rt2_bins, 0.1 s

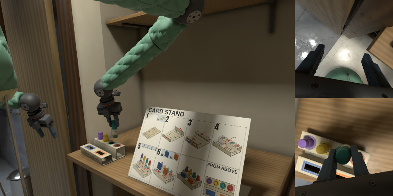R 634 81 154, 33 14 -93, 41 -91 1, 26. L 424 361 109, 35 14 -93, 38 -92 0, 71. Base. Camera -34 -711 464, 75 63 -18, 63 -77 -6

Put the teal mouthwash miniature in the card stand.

0 126 130 125 128 128 128 204 128 128 128 128 128 128 90 128 128 128
